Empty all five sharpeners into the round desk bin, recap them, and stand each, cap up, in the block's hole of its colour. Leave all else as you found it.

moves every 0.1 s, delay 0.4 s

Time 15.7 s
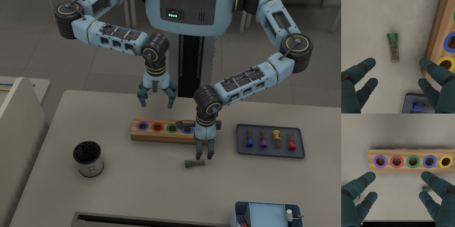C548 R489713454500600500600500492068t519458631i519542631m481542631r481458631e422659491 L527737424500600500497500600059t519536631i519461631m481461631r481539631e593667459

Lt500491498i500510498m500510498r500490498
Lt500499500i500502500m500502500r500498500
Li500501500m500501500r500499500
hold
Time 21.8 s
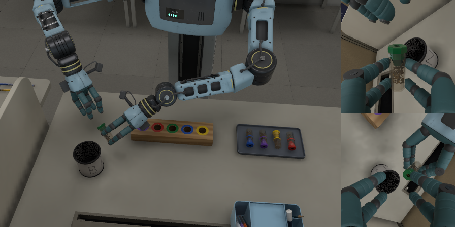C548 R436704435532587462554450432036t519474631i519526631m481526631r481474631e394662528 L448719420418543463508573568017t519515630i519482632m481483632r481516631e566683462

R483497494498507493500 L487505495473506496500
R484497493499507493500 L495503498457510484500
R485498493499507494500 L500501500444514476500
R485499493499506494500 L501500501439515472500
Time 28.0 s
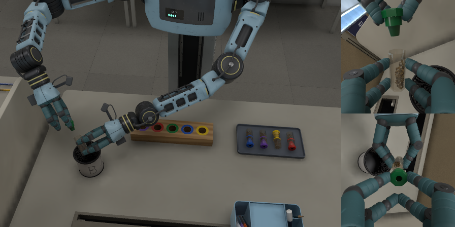C548 R417705425540576449514439422018t519484630i519518631m481505626r481495626e394664530 L433722414411522459491577563017t519515630i519482632m481483632r481516631e548692472

R497498514507519496500 L501499501436516471500
R497498514507519496500 L501499501436516471500
R497498513507518496500 L501499502436516471500
R497498513506517497500 L502499502440515472500
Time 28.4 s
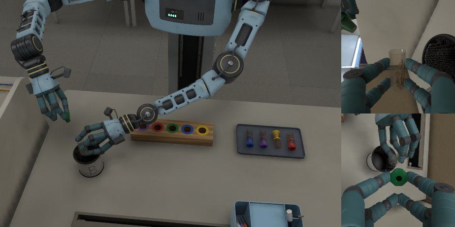C548 R414703430533579448495447415018t519484630i519518631m481505626r481495626e392662535 L433722414411522460526596495017t519515630i519482632m481483632r481516631e548691471

R499498509504512498500t500533480i500451459 L502498501457510480500
R500499505502507499500
L501499501491502496500
R501499501 L501499501
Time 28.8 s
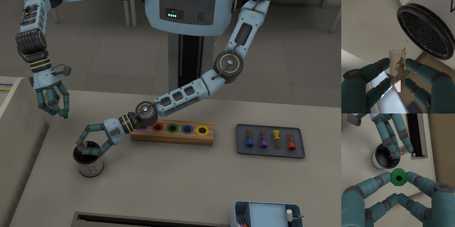C548 R413703435525582448474454415018t519484630i519518631m481505626r481495626e392661539 L433722414411522460546554429017t519515630i519482632m481483632r481516631e548690471

hold
hold
hold
hold
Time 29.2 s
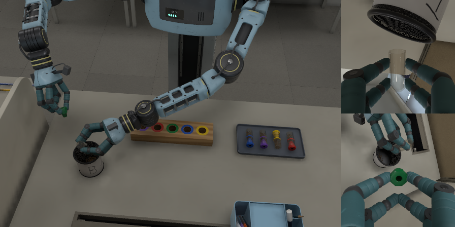C548 R412703436523582448468456416018t519484630i519518631m481505626r481495626e391661540 L433722414411522459546533418017t519515630i519482632m481483632r481516631e548689470

R503499500 L502499501521495510500
R505500498 L502499501542490519500
R508500494 L502499501557486526500
R510500491 L501499501562484529500
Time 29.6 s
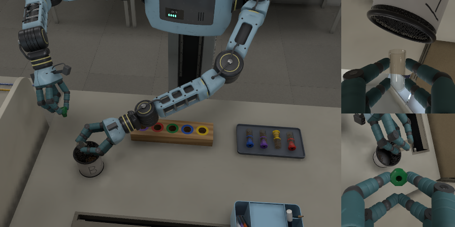C548 R412702436523582448468456416018t519484630i519518631m481505626r481495626e391661540 L433722414411522459546533418017t519515630i519482632m481483632r481516631e548689470

R512500488 L501499501563484529500
R513501487 L501499501564484529500
R513504486 L502499501564484529500
R513507486 L502499501564484530500
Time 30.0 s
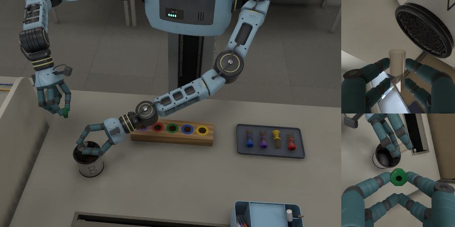C548 R414703434523583448469456416018t519484630i519518631m481505626r481495626e392661538 L433722414411522460540580456017t519515630i519482632m481483632r481516631e548690471

R513510486i500451458 L502499501563483530500
R511512486 L501499501560484528500
R510513488 L501499502543489520500
R508514490
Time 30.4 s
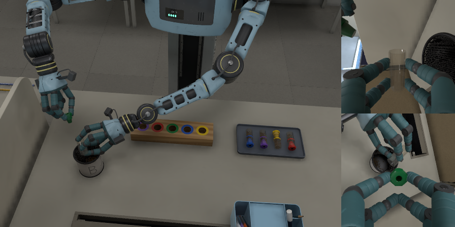C548 R418704429523583449469456416018t519484630i519518631m481505626r481495626e393662533 L433722414411523460511595530017t519515630i519482632m481483632r481516631e548691471

R506513492 L501498502508498504500
R504512493
R503510494 L502499502
R502508495
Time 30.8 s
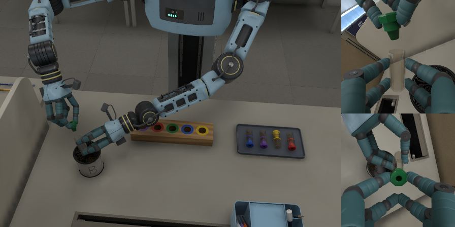C548 R421709424523583449469456416018t519484630i519518631m481505626r481495626e394664528 L433722414411522459482564575017t519515630i519482632m481483632r481516631e548692472

R503505496499497502500
R503503497498493505500
R503500498496488508500
R503498498495484510500
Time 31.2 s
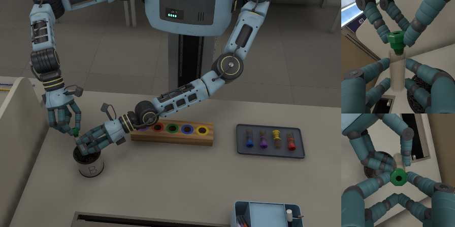C548 R422713422523583448469456416018t519484630i519518631m481505626r481495626e395665526 L433722414411522459481563576017t519515630i519482632m481483632r481516631e548693472

R503497498495482512500
R504497497495481512500
R503498497494480510500t500532481
R502499497493479506500
